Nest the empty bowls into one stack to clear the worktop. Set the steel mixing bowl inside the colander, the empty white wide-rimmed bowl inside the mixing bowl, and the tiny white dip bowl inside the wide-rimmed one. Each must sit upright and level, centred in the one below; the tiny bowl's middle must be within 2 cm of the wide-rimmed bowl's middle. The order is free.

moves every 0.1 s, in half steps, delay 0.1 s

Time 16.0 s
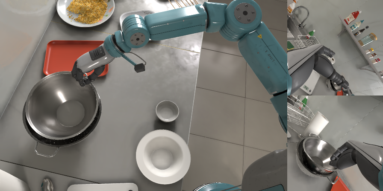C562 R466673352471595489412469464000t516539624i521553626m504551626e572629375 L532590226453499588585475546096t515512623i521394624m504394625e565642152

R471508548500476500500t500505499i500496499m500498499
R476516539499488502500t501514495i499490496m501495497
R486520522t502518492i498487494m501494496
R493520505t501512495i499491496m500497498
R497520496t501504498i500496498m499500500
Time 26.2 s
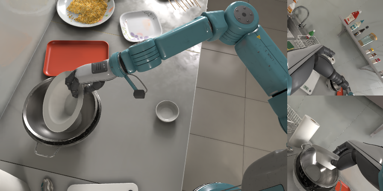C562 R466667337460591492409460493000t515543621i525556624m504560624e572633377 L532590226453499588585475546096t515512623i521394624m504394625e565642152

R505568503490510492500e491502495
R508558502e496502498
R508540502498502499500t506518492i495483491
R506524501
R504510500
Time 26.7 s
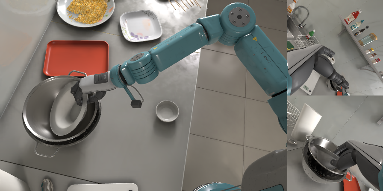C562 R467682338464593490407464501000t515543622i522556624m504559624e571633376 L532590226453499588585475546096t515512623i521394624m504394625e565642152

hold
R501498503
hold
hold
hold
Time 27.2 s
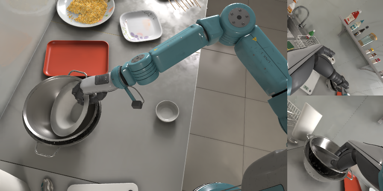C562 R468683338464593490407464500000t514543622i518556623m504559624e571634376 L532590226453499588585475546096t515512623i521394624m504394625e565642152

hold
hold
hold
R492486502t503509497i501491497m501494497
R485478503t499500500i500499500m500499500
R495478502500500504500t500499500i500501500m500501500
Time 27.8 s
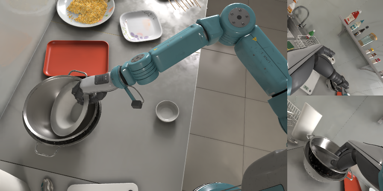C562 R467682338465593490407464500000t514543622i518556623m504559624e571634376 L532590226453499588585475546096t515512623i521394624m504394625e565642152

R511486501500500512500t500498500i499501500m500502500
R522490501501500514500t501499500i500501499m500502499
R527492501501500514500t501499500i500502500m500501499
R528496499499500513500t502491501i501507501m500505500
R528498499499500513500t502487501i502507501
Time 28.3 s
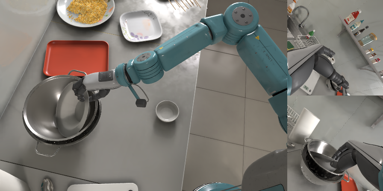C562 R469678338457590490410456500007t514538623i518559624m504562624e575636379 L532590226453499588586475546096t515512623i521394624m504394625e565642152

R526496498t502486501i502506501
R523492499t501492501
R521478500500500500500t500498501i501502501
R519470499t500502500
R513476501t500502500i501501500
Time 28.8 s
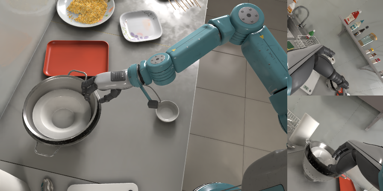C562 R475676338451587490413451500028t515524624i520567625m504567625e581640383 L532590226453499588585475546096t515512623i521394624m504394625e565642152

hold
hold
hold
hold
R511496501503494499500t500497500i500504500m500504500
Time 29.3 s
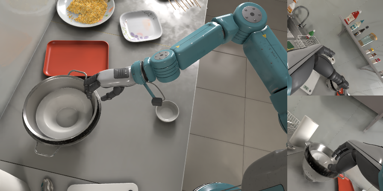C562 R477673338451587490413451500027t516526624i521567625m504567625e583640383 L532590226453499588585475546096t515512623i521394624m504394625e565642152

R521490503507486499500t500491500i500509500m500509500
R536488506511478497500t500486500i500514500m500514500
R545490506514472496500t500482500i500517500m500517500
R549498506516468495500t500481500i500518500m500518500
R549506506518468496500t500481500i500517500m500519500
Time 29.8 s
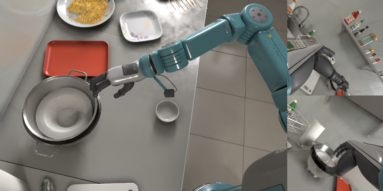C562 R485671339455588489414453481058t515511624i521584625m504583625e589643386 L532590226453499588586475546096t515512623i521394624m504394625e565642152

R552514506518468496500t500483499i500515500m500518500
R552518506516468495500t500488499
R552522506516466495500t500493499i500506499
R550524505516466495500i500503499
R550526505518468496500
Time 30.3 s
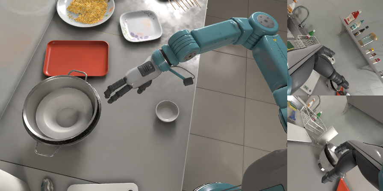C562 R499675341461591491422461450096t515490623i521602625m504604625e599653388 L532590226453499588585475546096t515512623i521394624m504394625e565642152

R549526506518468496500
R551526507516468495500
R552524506516466495500
R550524505516466495500
R550526505516468495500
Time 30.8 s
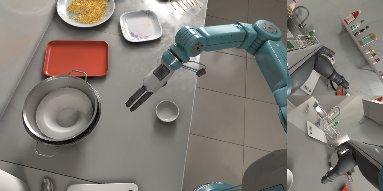C562 R512682343466594494440473425096t515489623i521604625m504604625e606660388 L532590226453499588585475546096t515512623i521394624m504394625e565642152

R550532505516468495500
R549538506518468496500
R549548506518468496500e520512497
R549556506516468495500e520508497
R547566505516468495500
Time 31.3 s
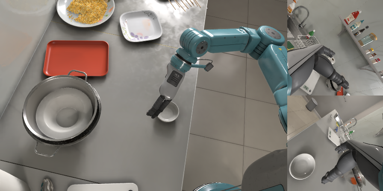C562 R526692344470595499464488407096t515489623i521604625m504604625e611666387 L532590226453499588585475546096t515512623i521394624m504394625e565642152

R543572505516470495500
R536564506514476496500
R525550505509482496500
R513528501505490498500
R504510500
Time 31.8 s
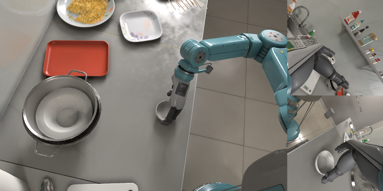C562 R535708346473596503486499401096t515489623i521604625m504604625e616669386 L532590226453499588585475546096t515512623i521394624m504394625e565642152

hold
hold
R504514502t500509501i500492501m501494500
R507528504
R505532503
R503526499t500505500i500495500m500494500
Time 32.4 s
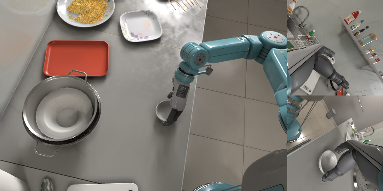C562 R536711346472596504486500401088t515496624i521598625m504600625e617670386 L532590226453499588585475546096t515512623i521394624m504394625e565642152

R501516498t500505500i500496500m500494500
Rt500505500i500496500m500494500
Rt499500500i500501500m500499500
Rt500515501i500491501m500495501
Rt501530499i499482500m500491500
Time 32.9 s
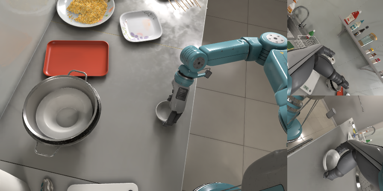C562 R536715346472596504486500401079t515500624i521593625m504594625e618671386 L532590226453499588585475546096t515512623i521394624m504394625e565642152

Rt503542495i499474499m500486499
Ri499474499m500486499
Ri499474498m500484498
hold
hold
R494484499500502500500t502539494
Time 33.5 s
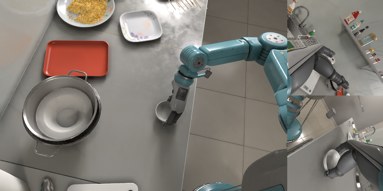C562 R536715346472596504486500401073t516504625i521591625m504593625e618671386 L532590226453499588585475546096t515512623i521394624m504394625e565642152

R487466499
R480452498500504500500
R479444497500506500500e473472508
R472428496500508500500
R466414495500508500500
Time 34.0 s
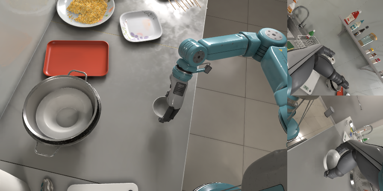C562 R532704346473596505482500402073t515504625i521591625m504593625e614667387 L532590226453499588585475546096t515512623i521394624m504394625e565642152

R460406494500510500500
R455406494500512500500
R449410493500514500500
R437418490500516500500
R422434489500518500500
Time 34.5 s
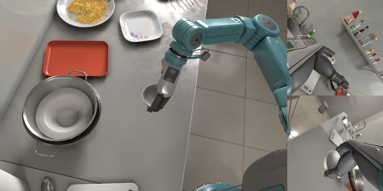C562 R520680344474596508472500404073t515504625i521591625m504593625e601655388 L532590226452499588585475546096t515512623i521394624m504394625e565642152

R411450487499522502500
R402470487499526502500
R398486487500526500500e427438467
R396494486500526500500e426446459
R394500485499526502500
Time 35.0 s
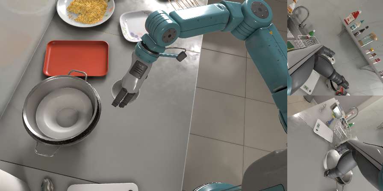C562 R496670341477596513452500412073t515504625i521591625m504593625e584635383 L532590226452499588585475546096t515512623i521394624m504394625e565642152

R394502485501528503500
R396506486501528503500
R395510488501526503500
R395514488501526503500
R399524488502526501500
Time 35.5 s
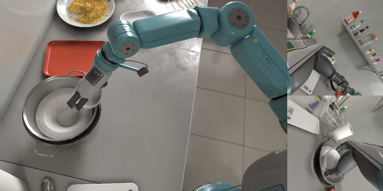C562 R469671337480596518433500426073t515504625i521591625m504593625e563625367 L532590226452499588585475546096t515512623i521394624m504394625e565642152

R406534489502524501500
R424536492501520503500
R446532498501514503500
R474520502
R492508502500502500500
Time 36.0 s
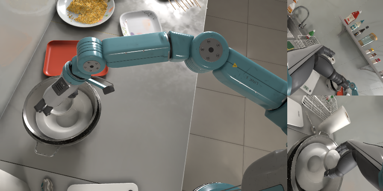C562 R449679334483596522421500439073t515504625i521591625m504593625e546630348 L532590226452499588585475546096t515512623i521394624m504394625e565642152

hold
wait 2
R500500500
R500510500
R500528500502500496500
R500548500501500494500
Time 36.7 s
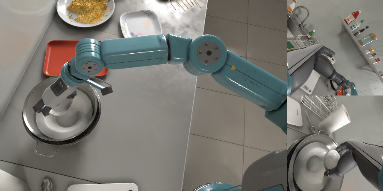C562 R449680334483596521421500439073t515504625i521591625m504593625e545631346 L532590226453499588585475546096t515512623i521394624m504394625e565642152

R501562498501500494500e489518487
R501562498500500496500e488512484
R502552501t501539494m501485499e488504484
R502538501501500498500e496500486
R502526501e498500492
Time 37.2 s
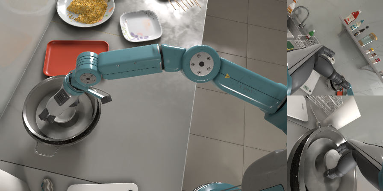C562 R449694334488597522421504439073t515504625i521591625m504593625e543635343 L532590226453499588585475546096t515512623i521394624m504394625e565642152

R503516499
hold
hold
hold
R500496500t502529497i499480499m500488499
R498492499t500510500i500493500m500496500
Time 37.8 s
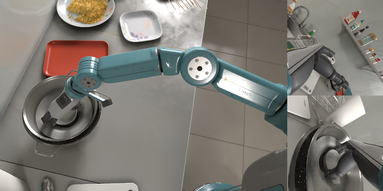C562 R449698334488597523421504439073t514504625i521591625m504593625e542635342 L532590226453499588585475546096t515512623i521394624m504394625e565642152

R498488499t500499500i500501500m500501500
R500484500t500499500i500502500m500502500
R500472500t500499500i500502500m500502500e503492504
R500456500t500499500i500502500m500502500e508490507
R500438500t500495500i500505500m500505500e505482503
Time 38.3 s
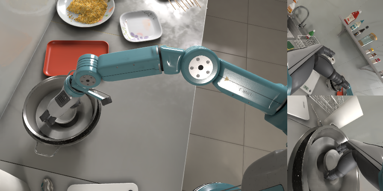C562 R449694334488597523421505439079t514501624i522593625m504596625e543634342 L532590226453499588585475546096t515512623i521394624m504394625e565642153

R502426501t501494500i500505500e506474501
R512422502499504502500t501496500i499503500m500503500e520458513
R524418506495508504500m500499500
R546420512493514508500i500499500m500498500
R566428513491518511500t500501500i500499500
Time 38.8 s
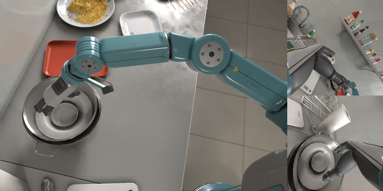C562 R451675335487597522419502441089t515495624i521599625m504600625e547625346 L532590226453499588585475546096t515512623i521394624m504394625e565642153

R581444515491522513500
R588456514488524514500
R591462514488524514500e602438547
R587466512486522513500e599444532
R572472510488520509500e582456518
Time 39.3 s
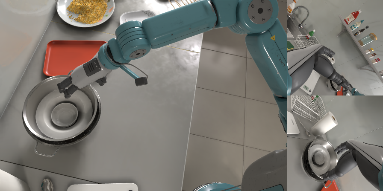C562 R471661339478596517410487458087t515496624i521598625m504598625e571607362 L532590226453499588586475546096t515512623i521394624m504394625e565642152

R552480508492514507500
R528490504496508503500
hold
hold
hold
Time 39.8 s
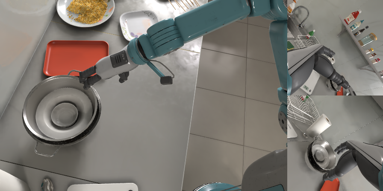C562 R483656341474596513407479470087t515496624i521598625m504598625e584600365 L532590226453499588585475546096t515512623i521394624m504394625e565642152

hold
hold
R498498499
hold
hold
hold
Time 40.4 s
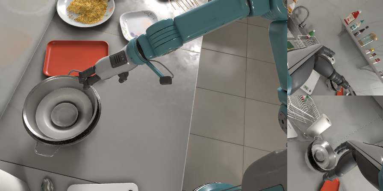C562 R483656340474596513407479469087t515496624i521598625m504598625e584600365 L532590226453499588585475546096t515512623i521394624m504394625e565642153

hold
hold
hold
hold
hold
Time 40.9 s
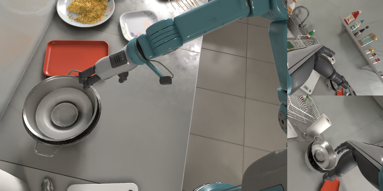C562 R483656340474596513407479469087t515496624i521598625m504598625e584600365 L532590226453499588585475546096t515512623i521394624m504394625e565642153

hold
hold
hold
hold
hold
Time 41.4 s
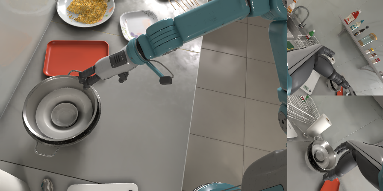C562 R483656340474596513407479469087t515496624i521598625m504598625e584600365 L532590226453499588585475546096t515512623i521394624m504394625e565642153

done
